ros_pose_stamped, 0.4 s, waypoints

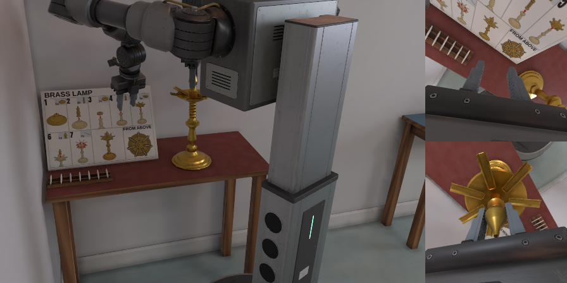R 447 -71 1029, 0 0 -100, -65 76 0, 33. L 547 158 965, 34 -7 -94, -4 -100 6, 42. Base. Camera -706 910 1496, 66 -62 -42, -67 -74 4
right_pose: {position: {x: 0.4475, y: -0.0707, z: 1.0293}, orientation: {x: 0.346, y: -0.938, z: 0.000, w: 0.001}}
right_gripper: {position: 0.0331}
left_pose: {position: {x: 0.5466, y: 0.1584, z: 0.9655}, orientation: {x: 0.985, y: -0.016, z: 0.171, w: 0.032}}
left_gripper: {position: 0.0419}
base: {forward: 0.0000, left: 0.0000, turn_left: 0.000}

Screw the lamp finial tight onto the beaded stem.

right_pose: {position: {x: 0.4469, y: -0.0701, z: 1.0298}, orientation: {x: 0.347, y: -0.938, z: 0.000, w: 0.001}}
right_gripper: {position: 0.0461}
left_pose: {position: {x: 0.5467, y: 0.1591, z: 0.9655}, orientation: {x: 0.984, y: -0.017, z: 0.173, w: 0.033}}
base: {forward: -0.0001, left: 0.0000, turn_left: 0.001}
